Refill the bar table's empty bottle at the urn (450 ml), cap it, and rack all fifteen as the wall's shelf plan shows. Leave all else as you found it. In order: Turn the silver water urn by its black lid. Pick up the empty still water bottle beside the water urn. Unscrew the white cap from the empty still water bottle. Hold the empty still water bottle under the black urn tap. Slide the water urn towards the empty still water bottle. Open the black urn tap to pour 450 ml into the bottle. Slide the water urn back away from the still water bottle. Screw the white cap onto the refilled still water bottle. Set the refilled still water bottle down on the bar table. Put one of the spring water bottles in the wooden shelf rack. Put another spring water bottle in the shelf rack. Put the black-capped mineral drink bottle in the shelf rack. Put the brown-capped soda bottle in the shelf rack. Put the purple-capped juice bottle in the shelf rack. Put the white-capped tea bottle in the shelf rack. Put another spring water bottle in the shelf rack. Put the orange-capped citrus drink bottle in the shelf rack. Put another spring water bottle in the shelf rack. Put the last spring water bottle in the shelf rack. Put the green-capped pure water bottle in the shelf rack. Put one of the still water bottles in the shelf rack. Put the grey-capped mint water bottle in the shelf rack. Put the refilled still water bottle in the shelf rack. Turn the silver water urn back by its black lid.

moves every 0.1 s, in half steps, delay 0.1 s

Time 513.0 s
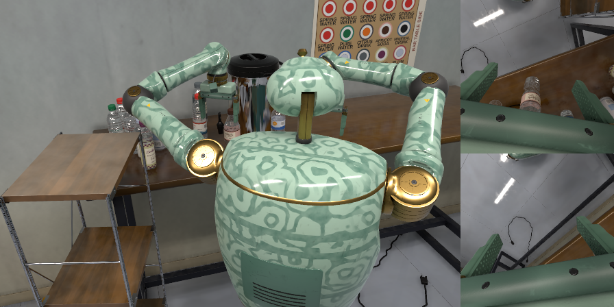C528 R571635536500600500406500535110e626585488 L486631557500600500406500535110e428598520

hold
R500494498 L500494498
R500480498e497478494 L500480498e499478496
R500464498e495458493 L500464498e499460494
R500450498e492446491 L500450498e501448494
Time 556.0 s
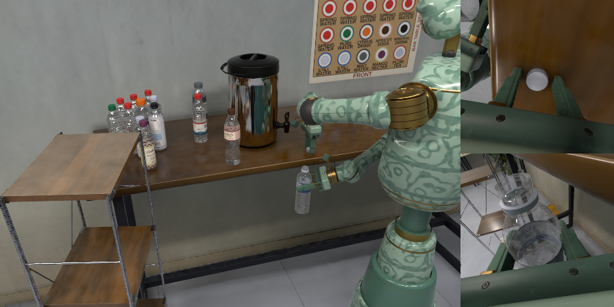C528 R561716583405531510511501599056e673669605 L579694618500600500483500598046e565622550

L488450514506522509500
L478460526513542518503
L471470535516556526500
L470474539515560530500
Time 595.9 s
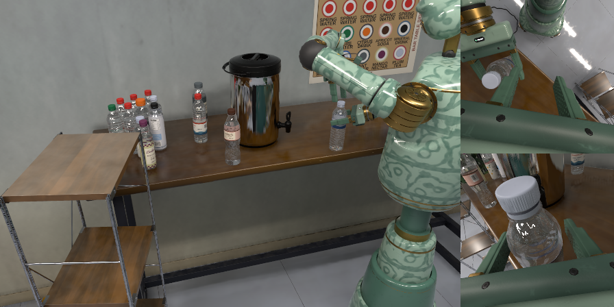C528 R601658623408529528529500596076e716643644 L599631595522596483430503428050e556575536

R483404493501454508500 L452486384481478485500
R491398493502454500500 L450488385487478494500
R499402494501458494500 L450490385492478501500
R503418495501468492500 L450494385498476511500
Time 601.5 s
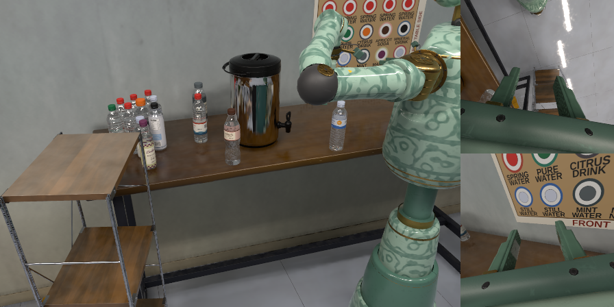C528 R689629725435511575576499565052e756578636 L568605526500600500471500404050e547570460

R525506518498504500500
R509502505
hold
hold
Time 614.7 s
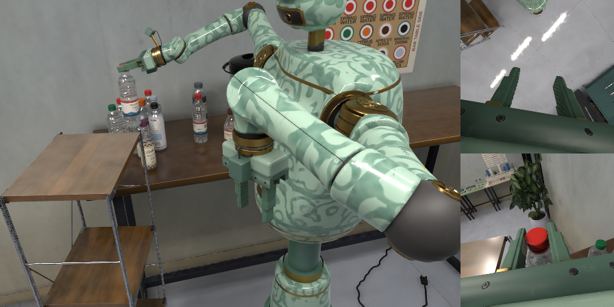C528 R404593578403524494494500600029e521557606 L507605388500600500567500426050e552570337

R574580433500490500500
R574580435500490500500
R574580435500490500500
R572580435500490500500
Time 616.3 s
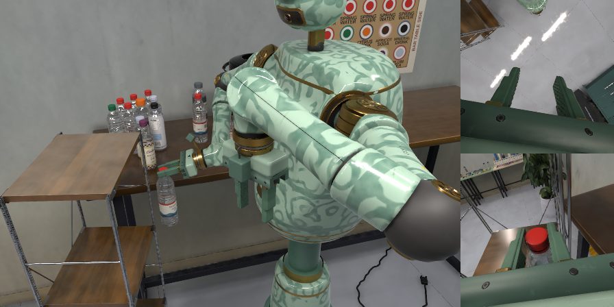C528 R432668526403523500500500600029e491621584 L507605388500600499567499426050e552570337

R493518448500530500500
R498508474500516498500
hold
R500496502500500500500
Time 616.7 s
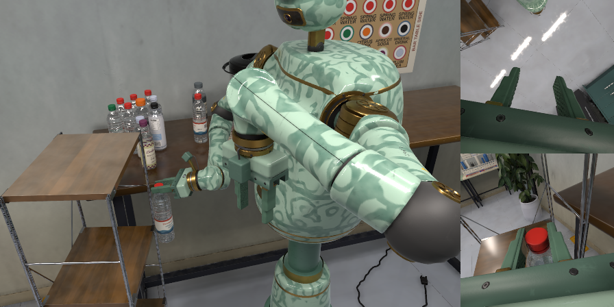C528 R430672517405524517518500598029e491631574 L507605388500600500567500426050e552570337

hold
hold
R502498500
hold
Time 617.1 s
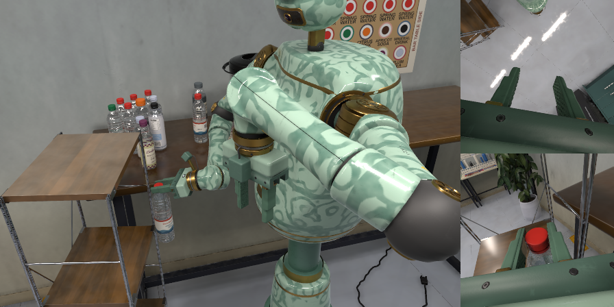C528 R430672517405525517518500598029e491631574 L507605388500600500567499426050e552570337

hold
hold
R475496494
R443496489500502500500
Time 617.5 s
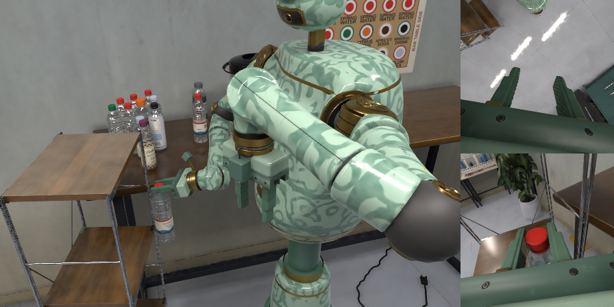C528 R430672517405525517518500598029e490631573 L507605388500600500567499426050e552570337

R416496485500502502500
R404500485
R397498491e450478466
R398496495
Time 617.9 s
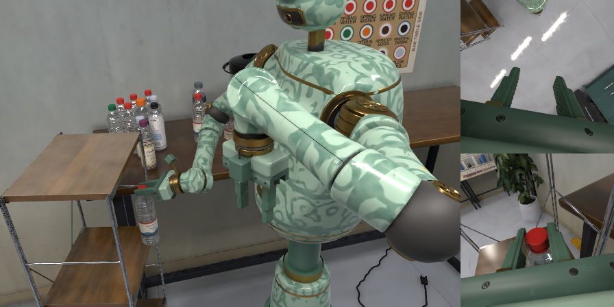C528 R412672514405524519519500598029e481628566 L507605388500600500567499426050e552570337

R396496495
R396496495
R396496495500500500500
R396496497
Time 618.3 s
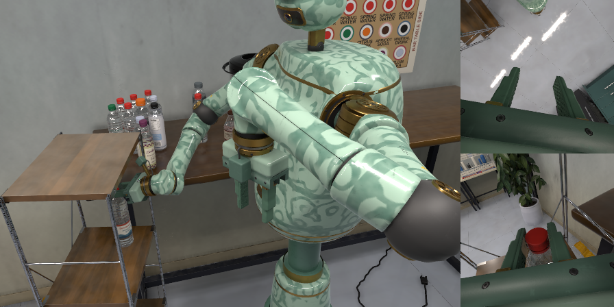C528 R389672513405524519519500598029e472624556 L507605388500600499567499426050e552570337

R396496497
R398496497
R412496494
R430496495
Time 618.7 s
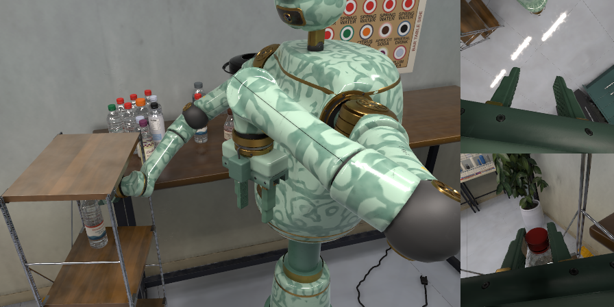C528 R367673512405524519519500598029e466621540 L507605388500600499567499426050e552570337

R459504497
R484510499
R498508500
hold
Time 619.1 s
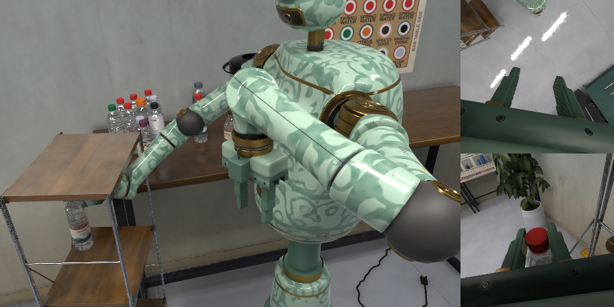C528 R359674511405524518519500598029e465621531 L506605388500600500567499426050e552570337

hold
R502498500
R500500500500500502515
hold
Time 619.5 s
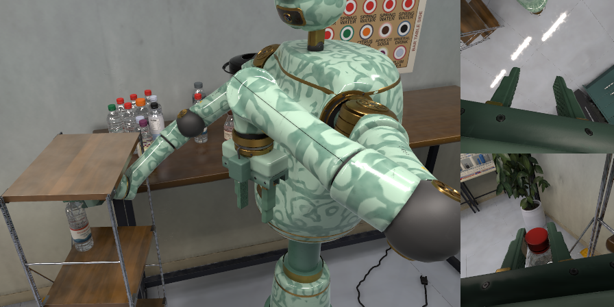C528 R359675512405525519519500598031e465622529 L507605388500600500567499426050e552570337

hold
R502500502
R506500501
R530494497
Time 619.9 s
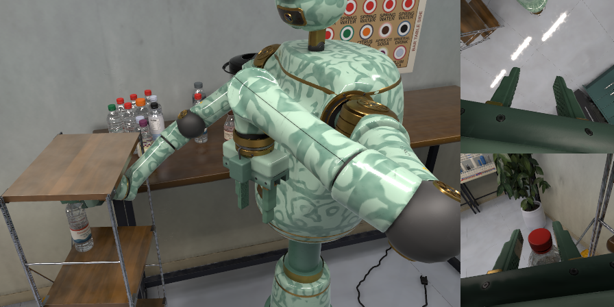C528 R359675512405524518519500598044e465622529 L507605388500600500567500426050e552570337

R558486492500504500500e503498579
R586482508503516504500e514510575
R607486523505528507500
R621490535508540509500
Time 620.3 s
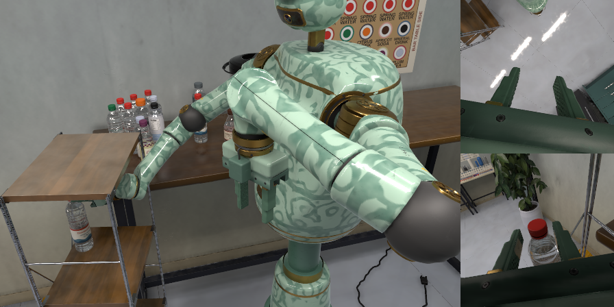C528 R373672512406523526526499596044e468624545 L507605388500600500567500426050e552570337

R629492542510546511500
R633494545510550513500
R633494545511550514500
R635494544510550513500
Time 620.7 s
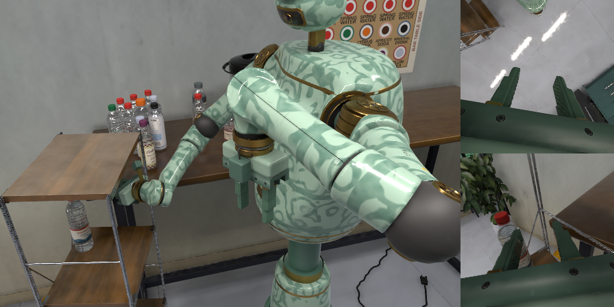C528 R400671521418514556556497583044e482638548 L507605388500600500567500426050e552570337

R633492547510548513500
R624488550508540511500
R613486556508530509503
R599482569505518507500
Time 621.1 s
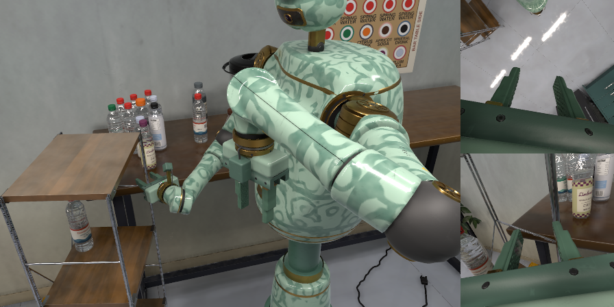C528 R426669532437506578578498563046e501649549 L507605388500600500567500426050e552570337

R584478577e591510562
R569472588502494502500
R556468596500484500500
R544462604498472498500
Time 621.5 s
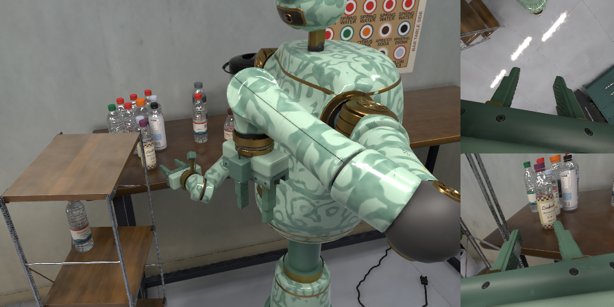C528 R443663549438503578578499562047e517645569 L507605388500600500567500426050e552570337

R532460610495466497500
R527456615495468495500
R525454615495476495500
R524450618493488495500e468312588
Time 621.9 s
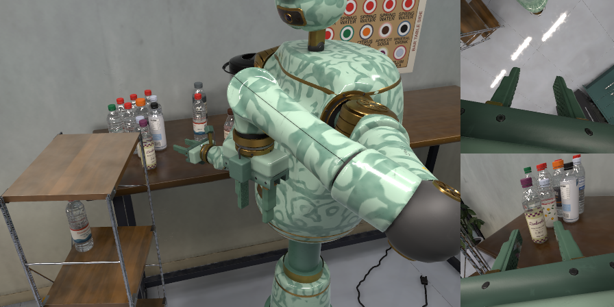C528 R449655572421508561561499579047e520614600 L507605388500600500567500426050e552570337

R520448618493500493500
R513446617492514491500
R509446618492528491503e384322471
R510442624493540493500
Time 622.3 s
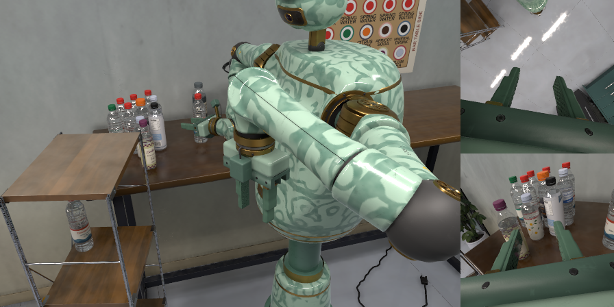C528 R453644596422516561561501579048e499573603 L507605388500600500567500426050e552570337

R517440629493544493500
R529448627495536495500
R538462621497522494500
R547478614497502496500
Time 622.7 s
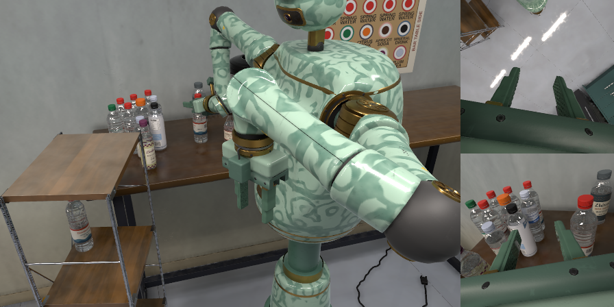C528 R456635618438523575578501563050e492552595 L507605388500600500567499426050e552570337

R551492601500488498500
R546500580500486500500e499510504
R536502557500488500500
R519500531
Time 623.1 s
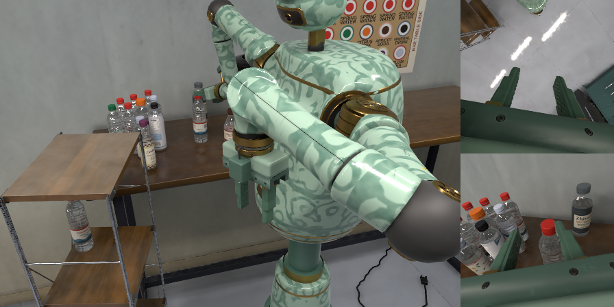C528 R466633641434524572574500568050e491549592 L507605388500600500567500426050e552570337

R508498511500498500500
hold
hold
R487516508
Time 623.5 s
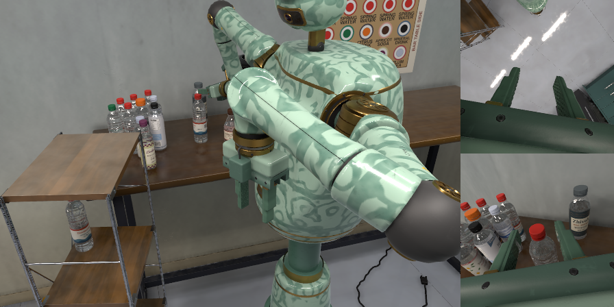C528 R468633643433524570572500569050e491549593 L507605388500600500567500426050e552570337

R475532518
R464540528
R461538531500500500497
R464526530
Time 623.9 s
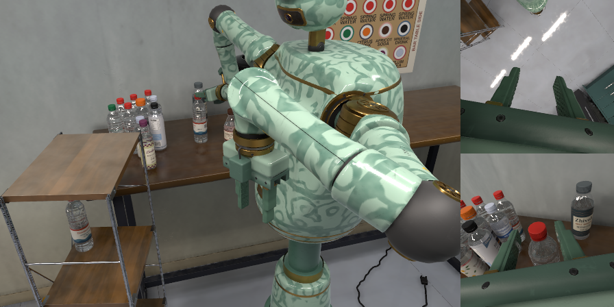C528 R463638647433524570572500569050e492554595 L507605388500600500567500426050e552570337

R472514527
R484506515
R497502505
hold
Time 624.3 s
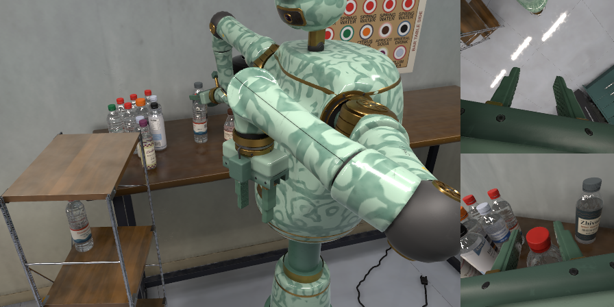C528 R457642652433524570572500569047e492559597 L507605388500600500567500426050e552570337

R500498500500500500473
hold
hold
hold
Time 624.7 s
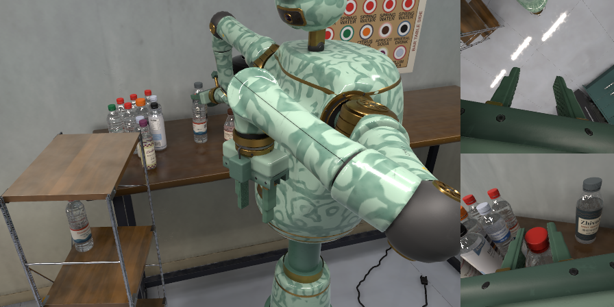C528 R457642652433524570572500569030e492559597 L507605388500600500567500426050e552570337

hold
hold
R508480485500498500500
R514462465500496500500e484462478
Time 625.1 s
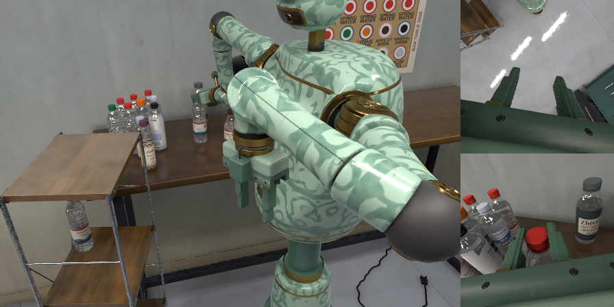C528 R457642652433524570572500569030e492558596 L507605388500600500567499426050e552570337

R521454432500492500500e486454474
R522458401502488500500e497458480
R505474384502488500500e504470489
R480492380500488502500e506490499
